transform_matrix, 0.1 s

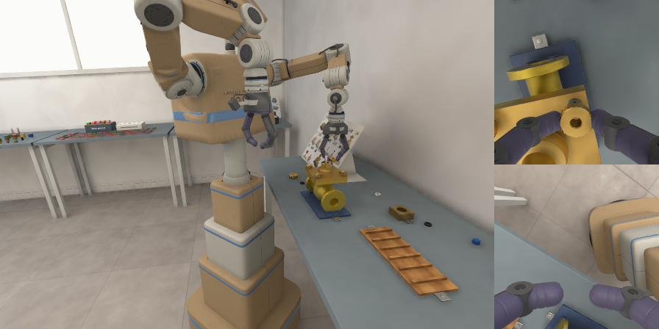R 326 -248 316, 0 0 -100, -97 23 0, 18, tips 0 -18 131, 0 17 131. L 377 170 176, -1 0 -100, 82 57 -1, 19, tips 0 18 145, 0 -18 145. Base. Camera 724 -770 504, -61 72 -34, 77 63 -5
right matrix: -0.229 -0.973 0.000 0.326 -0.973 0.229 0.001 -0.248 -0.001 0.000 -1.000 0.316; gripper: 0.018; thumb: 0.000 -0.018 0.131; index: 0.000 0.017 0.131
left matrix: -0.571 0.820 -0.015 0.377 0.821 0.572 0.003 0.170 0.011 -0.010 -1.000 0.176; gripper: 0.019; thumb: 0.000 0.018 0.145; index: 0.000 -0.018 0.145
base: 0.000 0.000 0.000

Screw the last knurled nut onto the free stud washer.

right matrix: -0.229 -0.973 0.001 0.326 -0.973 0.229 0.001 -0.248 -0.001 0.000 -1.000 0.316; thumb: 0.000 -0.019 0.131
left matrix: -0.571 0.821 -0.015 0.375 0.821 0.571 0.003 0.168 0.011 -0.010 -1.000 0.171; gripper: 0.005; thumb: 0.000 -0.006 0.133; index: 0.000 0.016 0.127
